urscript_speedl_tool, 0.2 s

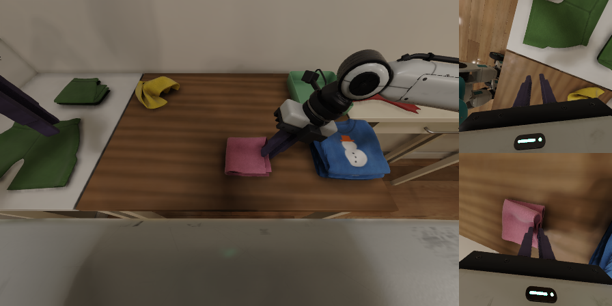R 115 384 239, -38 92 1, 92 38 -1, 14. L -391 249 225, 0 100 4, -50 -3 87, 22. Base. Head 0 58. Camera 423, 0 85 53, 100 0 0

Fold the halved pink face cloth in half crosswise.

speedl(in_tool([0.000, 0.018, -0.025, -0.11, 0.00, 0.00]), a=5) # right
rq_move(226) # right
speedl(in_tool([0.000, 0.000, 0.000, 0.00, 0.00, 0.00]), a=5) # left
rq_move(211) # left
set_base([0.000, 0.000, 0.00])
set_head([0.00, 0.00])
